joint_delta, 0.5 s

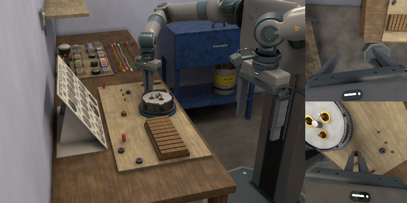R joints 62 70 -78 125 -106 84 25, 449 -375 847, 0 0 -100, 50 -87 0, 15. L joints -26 121 27 124 112 -73 45, 455 391 1081, 0 0 -100, 0 -100 0, 128. Torso joints 716. Base. Camera 1021 976 1552, -36 -81 -46, -91 41 -2

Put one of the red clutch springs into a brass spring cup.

R523508516513530527500485 B500500500
